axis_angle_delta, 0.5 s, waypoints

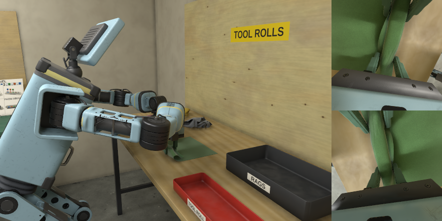R 517 -160 19, 1 19 -98, 100 -1 1, 34. L 518 -53 17, 0 -18 -98, -100 2 0, 40. Base. Camera 50 -1236 501, 37 90 -24, 92 -39 -2

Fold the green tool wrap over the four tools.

right position: 0.0 0.0 -0.2; rotation: 0.97 0.14 0.18 0.5; gripper: 3.1
left position: 0.0 0.0 0.0; rotation: -0.84 0.22 0.50 0.1; gripper: 3.1
base: 0.0 0.0 0.0
